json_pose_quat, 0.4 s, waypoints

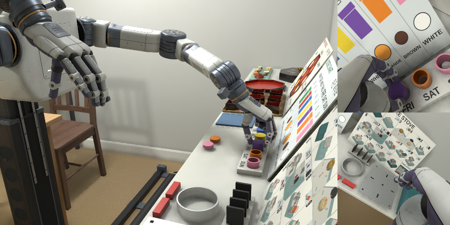R 460 -333 301, 0 0 -100, 100 0 0, 96, tips 15 -12 123, 21 106 124, 4 106 125, -13 107 122, -28 104 102. L 742 110 46, 0 -1 -100, -100 0 0, 26, tips 15 -28 124, 25 -69 125, 7 -69 124, -10 -43 56, -22 -42 51. Base. Camera 848 -796 459, -38 87 -33, 92 38 -5
{"right": {"position": [0.460, -0.333, 0.301], "rotation": [0.000, -0.707, -0.707, 0.000], "gripper": 0.096, "thumb": [0.015, -0.012, 0.123], "index": [0.021, 0.106, 0.124], "middle": [0.004, 0.106, 0.125], "ring": [-0.013, 0.107, 0.122], "little": [-0.028, 0.104, 0.102]}, "left": {"position": [0.742, 0.110, 0.046], "rotation": [0.002, 0.707, -0.707, 0.005], "gripper": 0.026, "thumb": [0.015, -0.028, 0.124], "index": [0.025, -0.069, 0.125], "middle": [0.007, -0.069, 0.124], "ring": [-0.010, -0.043, 0.056], "little": [-0.022, -0.042, 0.051]}, "base": [0.000, 0.000, 0.000]}

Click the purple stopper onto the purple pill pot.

{"left": {"position": [0.742, 0.110, 0.054], "rotation": [-0.003, 0.707, -0.708, 0.002], "gripper": 0.012, "thumb": [0.021, -0.067, 0.106], "index": [0.021, -0.048, 0.118], "middle": [0.006, -0.050, 0.117], "ring": [-0.011, -0.043, 0.056]}, "base": [0.000, 0.001, 0.001]}
